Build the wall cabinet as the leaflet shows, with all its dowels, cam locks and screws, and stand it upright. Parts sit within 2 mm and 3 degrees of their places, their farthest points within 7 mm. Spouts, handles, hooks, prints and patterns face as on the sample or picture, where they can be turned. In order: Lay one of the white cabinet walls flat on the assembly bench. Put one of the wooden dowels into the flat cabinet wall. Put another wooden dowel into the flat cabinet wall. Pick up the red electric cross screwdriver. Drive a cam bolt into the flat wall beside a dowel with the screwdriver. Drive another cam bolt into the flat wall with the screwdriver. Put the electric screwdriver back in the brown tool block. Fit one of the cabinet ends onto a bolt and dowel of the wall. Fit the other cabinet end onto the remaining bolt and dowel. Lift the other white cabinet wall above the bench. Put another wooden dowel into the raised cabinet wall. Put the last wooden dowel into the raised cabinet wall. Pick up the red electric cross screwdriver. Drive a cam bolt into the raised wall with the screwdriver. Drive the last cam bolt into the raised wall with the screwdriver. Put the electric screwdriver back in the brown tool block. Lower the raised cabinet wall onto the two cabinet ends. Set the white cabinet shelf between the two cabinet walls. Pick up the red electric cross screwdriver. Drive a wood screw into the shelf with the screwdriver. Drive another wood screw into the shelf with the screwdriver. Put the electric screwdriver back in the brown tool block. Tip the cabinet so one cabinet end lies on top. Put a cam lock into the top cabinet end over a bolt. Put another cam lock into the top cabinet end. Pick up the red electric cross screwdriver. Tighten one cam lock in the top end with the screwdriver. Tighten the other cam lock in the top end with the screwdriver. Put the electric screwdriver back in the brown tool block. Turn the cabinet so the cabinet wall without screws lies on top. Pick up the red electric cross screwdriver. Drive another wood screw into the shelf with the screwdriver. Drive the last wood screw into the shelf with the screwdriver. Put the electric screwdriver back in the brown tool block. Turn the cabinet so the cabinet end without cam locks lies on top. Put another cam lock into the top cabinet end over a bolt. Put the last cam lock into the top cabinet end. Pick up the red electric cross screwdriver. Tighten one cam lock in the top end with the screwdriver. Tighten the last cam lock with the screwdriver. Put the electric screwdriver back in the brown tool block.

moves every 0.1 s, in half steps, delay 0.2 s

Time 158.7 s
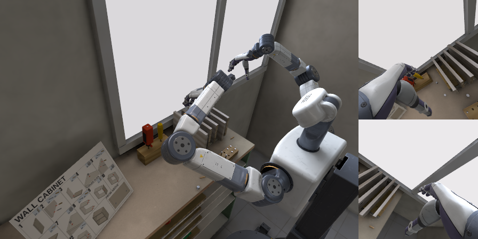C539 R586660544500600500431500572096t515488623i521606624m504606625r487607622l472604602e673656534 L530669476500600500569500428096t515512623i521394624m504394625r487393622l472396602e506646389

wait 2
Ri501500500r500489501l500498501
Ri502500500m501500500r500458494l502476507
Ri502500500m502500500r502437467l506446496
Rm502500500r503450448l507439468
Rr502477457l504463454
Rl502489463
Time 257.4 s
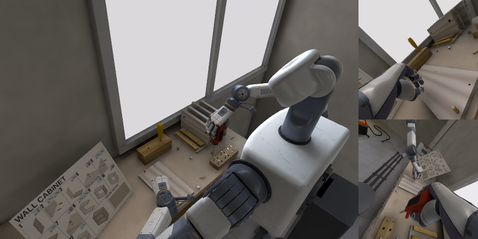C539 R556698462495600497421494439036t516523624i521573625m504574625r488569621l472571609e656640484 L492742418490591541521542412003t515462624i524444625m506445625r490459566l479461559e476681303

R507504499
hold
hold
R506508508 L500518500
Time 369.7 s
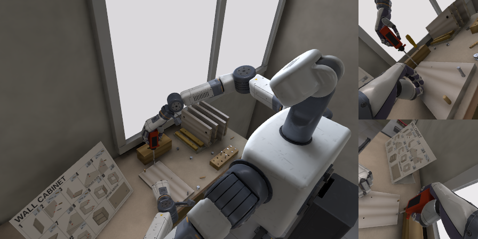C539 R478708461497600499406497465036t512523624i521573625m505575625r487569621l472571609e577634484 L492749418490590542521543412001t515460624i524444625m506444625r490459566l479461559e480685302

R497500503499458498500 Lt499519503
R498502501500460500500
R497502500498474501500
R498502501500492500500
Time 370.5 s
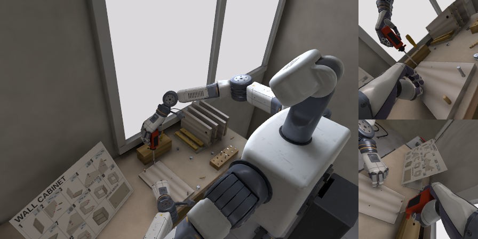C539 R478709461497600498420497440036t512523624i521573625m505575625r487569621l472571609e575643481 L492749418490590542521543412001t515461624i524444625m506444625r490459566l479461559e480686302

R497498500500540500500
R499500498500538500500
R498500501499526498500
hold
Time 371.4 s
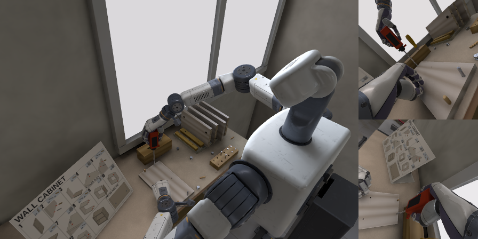C539 R478709461497600499404497471036t512523624i521573625m505575625r487569621l472571609e577633484 L492749418490590542521543412002t515461624i524444625m506444625r490459566l479461559e480686302

R499498498500470500500
R498502501499462498500
R498500504499460498500 Lt498520503
R498500501499458498500
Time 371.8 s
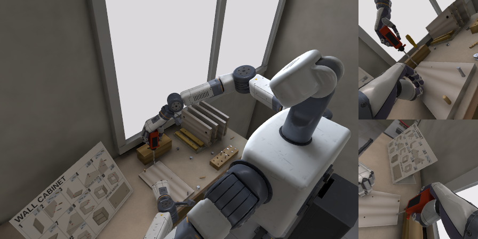C539 R478708460497600499407497462036t512523624i521573625m505575625r487569621l472571609e577635484 L492749418490590542521543412001t515461624i524444625m506444625r490459566l479461559e480686302

R498500501500460500500
R497502500500474500500
R498504501500492500500
R498502501499514498500e504488505
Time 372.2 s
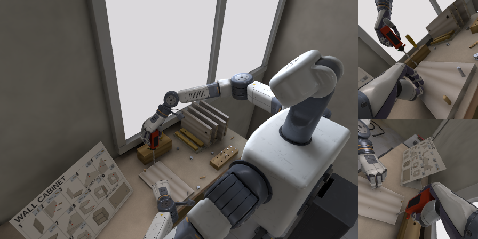C539 R478708460498600498421497439036t512523624i521573625m505575625r487569621l472571609e575643482 L492749418490590542521543412002t515461624i524444625m506444625r490459566l479461559e480686302

R498502501499530498500
R498500501500538500500 Lt499520503
R500500500500540500500
R500498500500542500500e502448509
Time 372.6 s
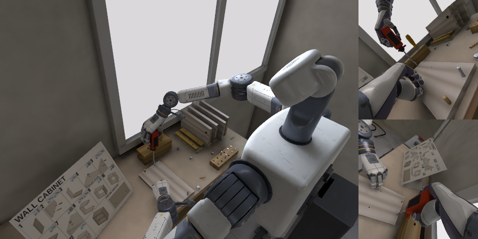C539 R478709460498600498418497442036t512523624i521573625m505575625r487569621l472571609e576642482 L492749418490590542521543412002t515461624i524444625m506444625r490459566l479461559e480685302

R497498500500540500500
R497498500499526498500
hold
hold
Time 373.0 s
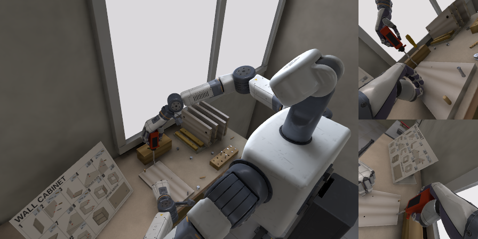C539 R478709460496600499406496467036t512523624i521573625m505575625r487569621l472571609e577633484 L492749418490590542521543412002t515461624i524444625m506444625r490459566l479461559e481685302

hold
R498498501
R498496501500498500500
R498496501500486500500
R498498501500470500500
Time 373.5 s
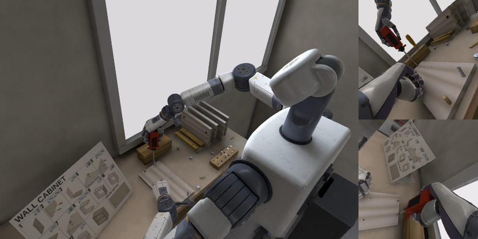C539 R478709460497600499404497471036t512523624i521573625m505575625r487569621l472571609e577632484 L492749418490590542521543412002t515461623i524444625m506444625r490459566l479461559e481685302

R497500503499460498500
R497500503499458498500 Lt499519503
R497500503500460500500
R497500500500462500500
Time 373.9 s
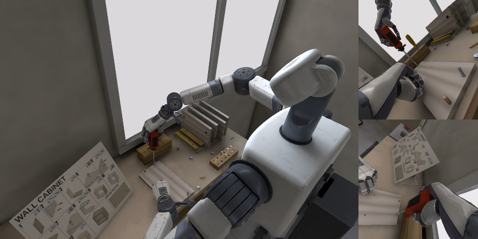C539 R478708460497600499410497456036t512523624i521573625m505575625r487569621l472571609e577637483 L492749418490590542521543412002t515461623i524444625m506444625r490459566l479461559e481685302

R498500501500474500500 Lt499518504
R498502501500490500500
R498502501502514499500e505486506
R498502501502530499500
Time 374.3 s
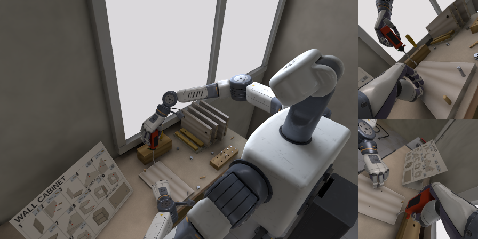C539 R478708460498600498424497436036t512523624i521573625m505575625r487569621l472571609e574643481 L492750418490590542521543412002t515461623i524444625m506444625r490459566l479461559e481685302

R498500501500540500500t503533488m500487496
R500500500500542500500e510460512
R500498500500542500500
R497498500500538500500
